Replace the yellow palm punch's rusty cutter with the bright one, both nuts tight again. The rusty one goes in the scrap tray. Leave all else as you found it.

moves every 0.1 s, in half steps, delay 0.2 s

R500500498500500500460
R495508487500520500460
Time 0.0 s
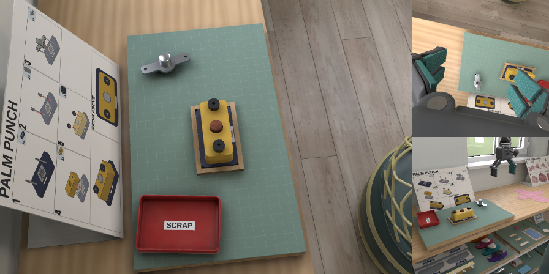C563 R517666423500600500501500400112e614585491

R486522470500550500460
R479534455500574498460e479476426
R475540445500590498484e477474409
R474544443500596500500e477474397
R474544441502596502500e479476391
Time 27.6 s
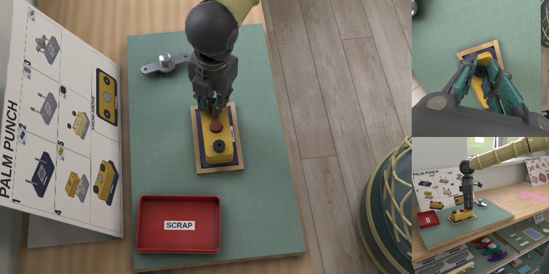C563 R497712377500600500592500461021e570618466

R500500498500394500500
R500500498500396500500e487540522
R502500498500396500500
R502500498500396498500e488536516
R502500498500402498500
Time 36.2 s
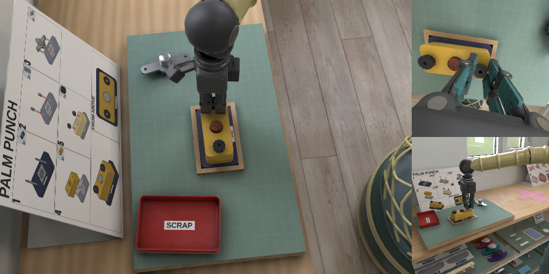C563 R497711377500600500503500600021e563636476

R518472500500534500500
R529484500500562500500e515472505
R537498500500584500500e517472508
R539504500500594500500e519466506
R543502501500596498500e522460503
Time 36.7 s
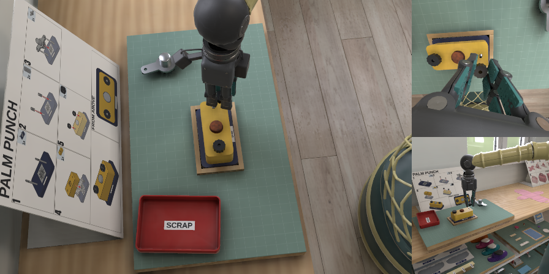C563 R502706377500600500532500595021e566631477

R543502499500596498500e524458501
R541504501500596500500e525456497
R539506500500598500500e526454495
R537506500500600500500e523456491
R533514499500602498500e522456484
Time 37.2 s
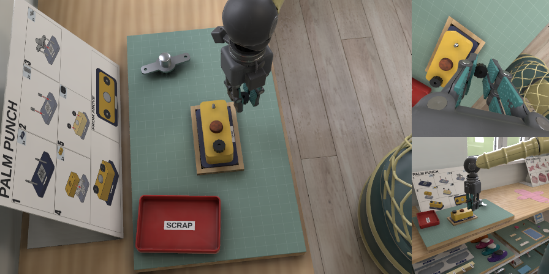C563 R513707377500600500595500532021e572620478

R529528500500602498500e520460476
R523542499500600500500e515464470
R515554499500602500500e506472462
R504558499500594500500e499478457
R500550500500566500500e497488467
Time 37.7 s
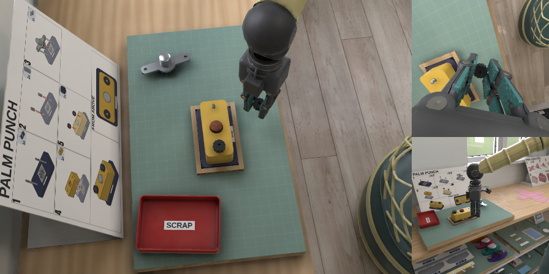C563 R521715377500600500580500440021e578609473

R500532500500536500500e496496479
R502520500500516500500e496502491
R502516500
R500510500
hold
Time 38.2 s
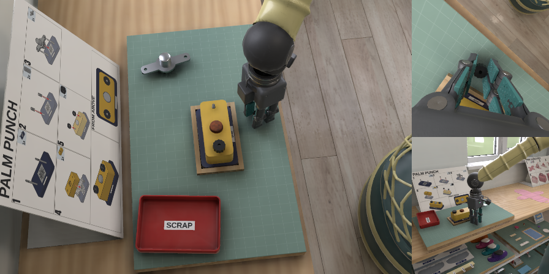C563 R521726378500600500546500411021e577606465

hold
R500500500500500500514
hold
hold
hold
R500492500
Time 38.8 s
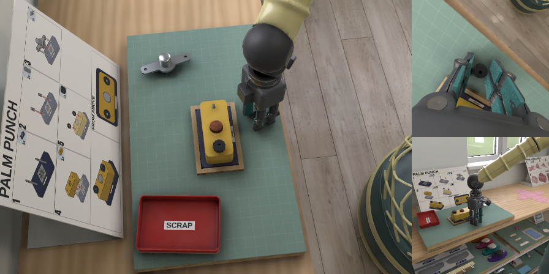C563 R521727378500600500546500411036e577606465

R500468500
R498440498
R497414495e528472512
R494408490500508500506e527470508
R485430482500540500500e523466478
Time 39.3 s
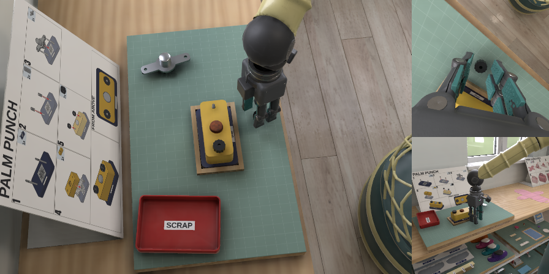C563 R521720378500600500546500411036e579603466

R479462475500572500500e518464447
R476484470502592498500e514464427
R472492469502602500500e512464417
R470496467500606500500e511470412
R469498465500606500500e512476408
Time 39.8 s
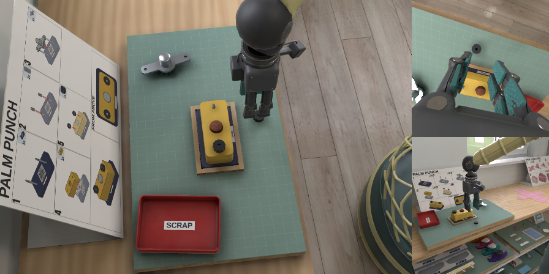C563 R517704372500600500500500400042e585594457

R469500465500606500500e513480404
R469500465500606500500e515484405
R469498465502604502500e515490405
R469500465502604502500e515496403
R469500465500606500500e513500403
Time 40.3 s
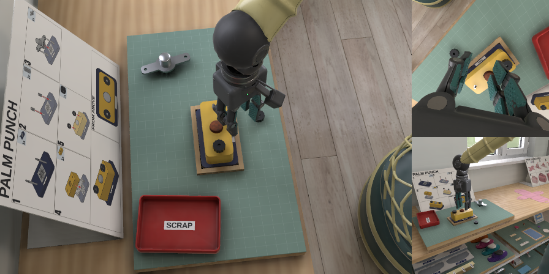C563 R508704363501600500415501447042e588588431

R470502467500600500500e512506408
R477508474502574502500e507510430
R485512482502548502500
R493508494500524502500
hold
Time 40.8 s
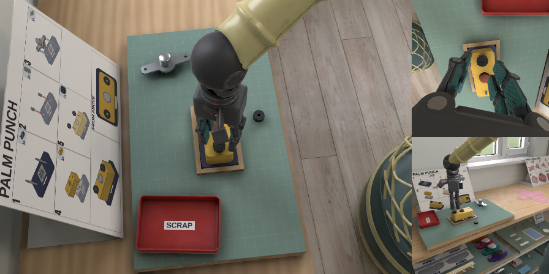C563 R500705354500600500408500539042e591590405

R502500500
hold
R500504498500498500487
R502516498
R504528499
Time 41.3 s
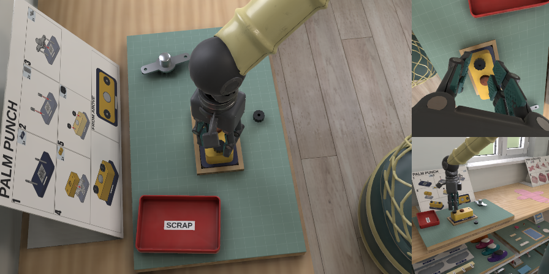C563 R499706353500600500410500545042e591590404

R502532500
R502526500
R502514500
hold
hold
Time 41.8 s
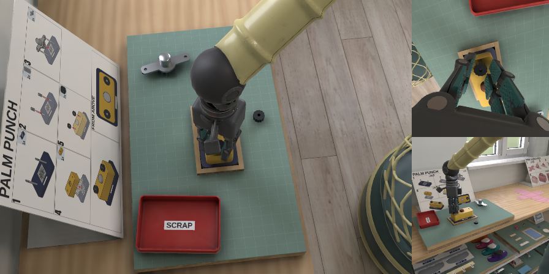C563 R500713353500600500410500544029e589592403

hold
hold
R500498500
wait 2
R500500502500500500487
hold
